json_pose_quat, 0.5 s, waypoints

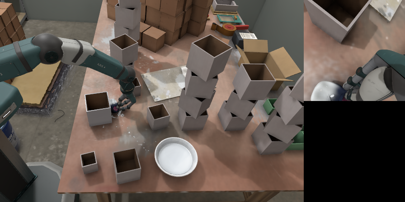R 377 500 803, -48 -37 -80, 63 49 -60, 0, tips 12 36 124, 23 45 124, 5 49 126. Base. Camera 780 -154 1709, -23 63 -74, 91 42 8
{"arm": {"position": [0.377, 0.500, 0.803], "rotation": [0.140, -0.418, -0.851, 0.286], "gripper": 0.000, "thumb": [0.012, 0.036, 0.124], "index": [0.023, 0.045, 0.124], "middle": [0.005, 0.049, 0.126]}, "base": [0.000, 0.000, 0.000]}

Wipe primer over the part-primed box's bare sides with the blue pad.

{"arm": {"position": [0.405, 0.477, 0.910], "rotation": [0.132, -0.395, -0.862, 0.290], "thumb": [0.017, 0.053, 0.118], "index": [0.020, 0.038, 0.121], "middle": [0.004, 0.042, 0.122]}}
